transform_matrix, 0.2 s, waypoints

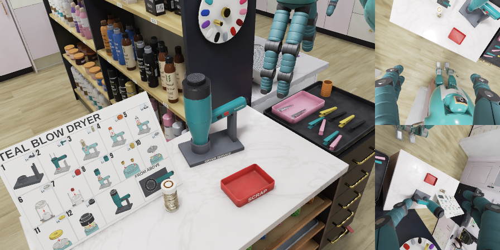R 505 -305 466, 6 63 -77, -12 77 62, 99, tips 0 -59 145, 12 58 147, -12 58 147. L 460 146 511, 0 0 -100, 0 -100 0, 126, tips 0 75 145, 12 -74 147, -12 -74 147. Base. Camera 340 586 735, 47 -64 -60, -84 -54 -8
right matrix: -0.991 -0.118 0.059 0.505 -0.055 0.773 0.632 -0.305 -0.120 0.623 -0.773 0.466; gripper: 0.099; thumb: 0.000 -0.059 0.145; index: 0.012 0.058 0.147; middle: -0.012 0.058 0.147
left matrix: 1.000 0.001 -0.001 0.460 0.001 -1.000 -0.003 0.146 -0.001 0.003 -1.000 0.511; gripper: 0.126; thumb: 0.000 0.075 0.145; index: 0.012 -0.074 0.147; middle: -0.012 -0.074 0.147
base: 0.000 0.000 0.000

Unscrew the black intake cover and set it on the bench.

right matrix: -0.997 -0.056 0.056 0.507 -0.030 0.923 0.383 -0.303 -0.073 0.380 -0.922 0.464; thumb: 0.000 -0.059 0.146
left matrix: 1.000 0.001 0.000 0.460 0.001 -1.000 -0.003 0.146 0.000 0.003 -1.000 0.512
